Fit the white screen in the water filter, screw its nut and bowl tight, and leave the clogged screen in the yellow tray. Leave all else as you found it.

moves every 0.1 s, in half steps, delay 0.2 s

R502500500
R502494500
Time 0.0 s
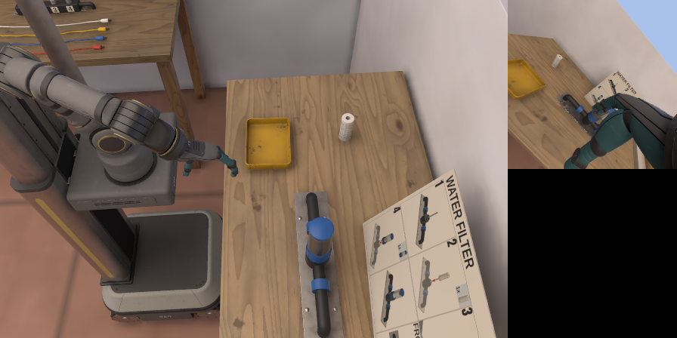C556 R466692379500600500600500504081t513490603i518589604m503590605e373650415

R502482500e500482500
R502462500e500464500
R502444500e500448500
R502438500e500444500
R502438500e500444500
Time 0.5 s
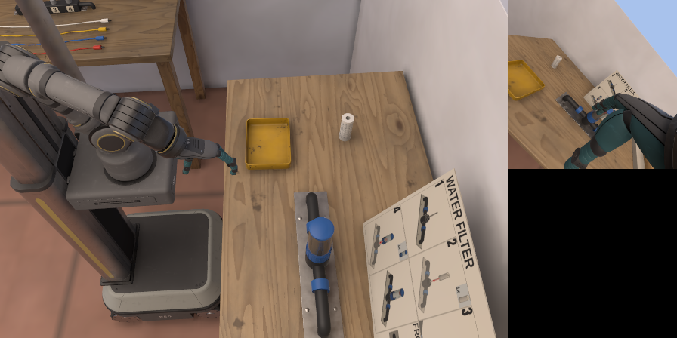C556 R466690379500600500600500504081t513490603i518589604m503590605e373648415

R502442500e500444500
R502450500e500446500
R502466500e500454500
hold
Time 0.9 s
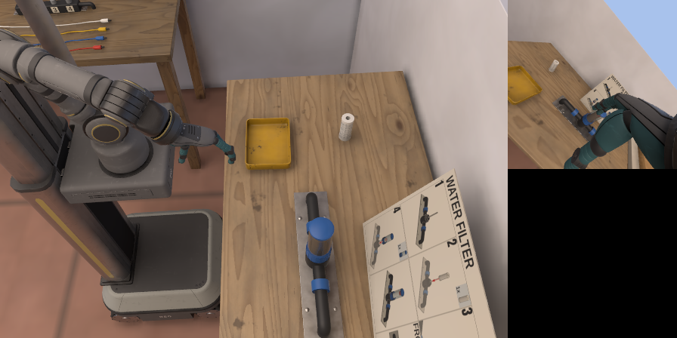C556 R466680379500600500600500504081t513490603i518589604m503590605e373638415

hold
hold
hold
hold
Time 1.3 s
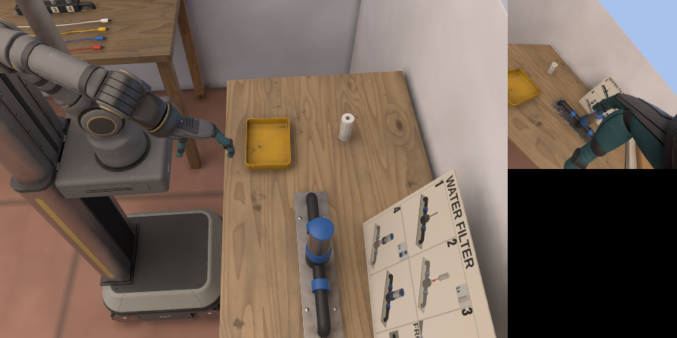C556 R466674379500600500600500504081t513490603i518589604m503590605e373632415

B501499500
B505493499
B513482499
B522469498
B530459497
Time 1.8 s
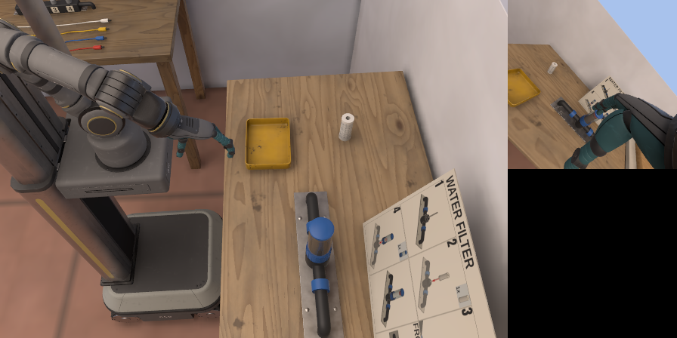C556 R467674379500600500600500504081t513490603i518589604m503590605e374632414

B534453496
B534453497
B530457497
B524466498
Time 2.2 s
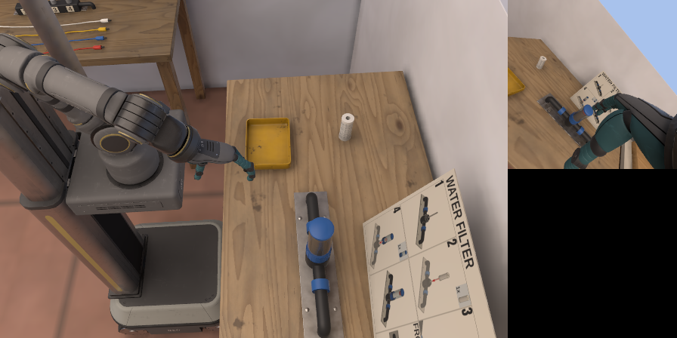C556 R477674366500600500600500503081t513490603i518589604m503590605e386632399

B516478498
hold
hold
hold
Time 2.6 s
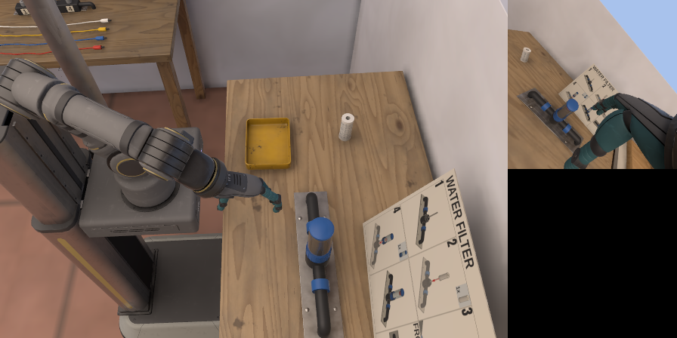C556 R488674349500600500600500503081t513490603i518589604m503590605e396632385

hold
hold
hold
hold
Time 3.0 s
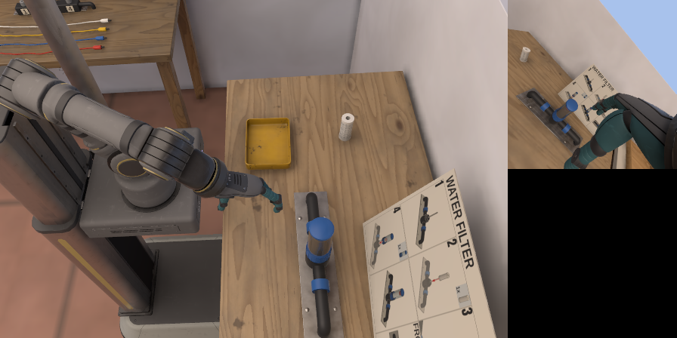C556 R489674348500600500600500502081t513490603i518589604m503590605e396632385

R523514501500528500500t500504501i500497501m500496500
R547528502500560500500i500495501m500495500
R577548509500592500500t500504501m500495500
R597560513500608500500t500506500i500495500m500495500
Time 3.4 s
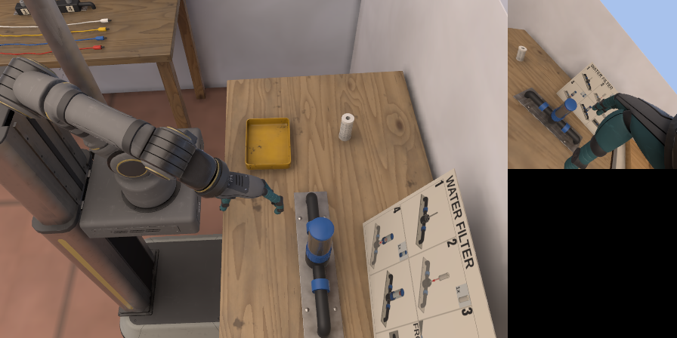C556 R489675348500600500600500500081t513490604i518588604m503589605e397632386

R606566517500616500500i500495500m500495500
R604566521500616498500t500505501i500497501m500498500
R601570524498618498500t500521501i500486501m500492500
R597580527497622496500t500501500i500499500m500498500
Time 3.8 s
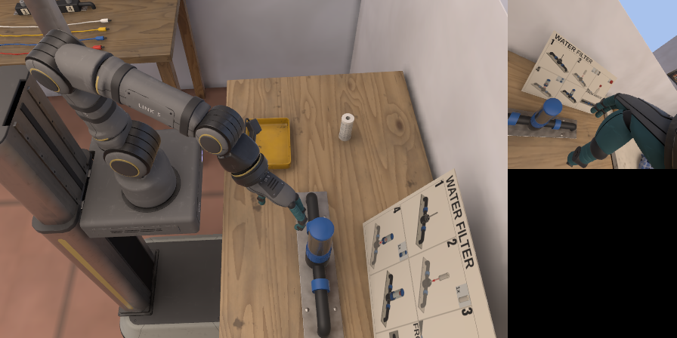C556 R505685350498600501578502438070t513498604i518580605m503581605e410627395

R589584527497620496500i500502499
R572576524497610496500
R549556519498586498500t500495499
R525532511498552498500m500501500
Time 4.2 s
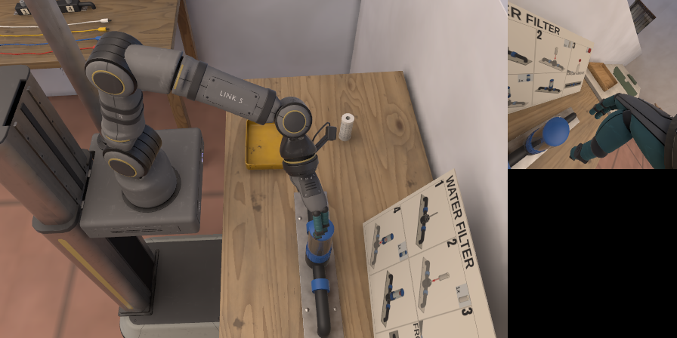C556 R521698354499600501520501402064t513502605i518578606m503579605e436627392

hold
hold
hold
hold
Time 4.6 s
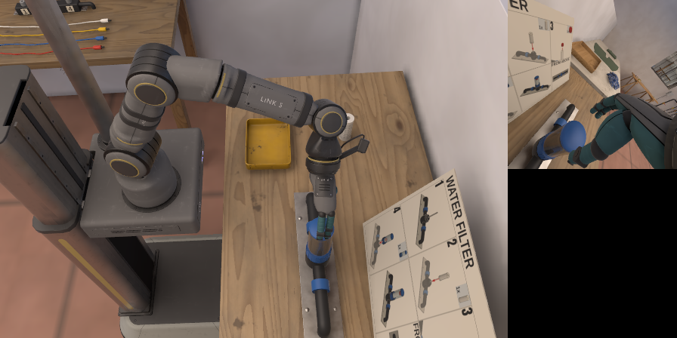C556 R526704356500600500489500401068t513499604i518579605m503579605e451632390

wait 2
R500520498500518500500
R499542496500540500500
R499562496500562500500
R501566496500572500500t500504500i500498500m500497500
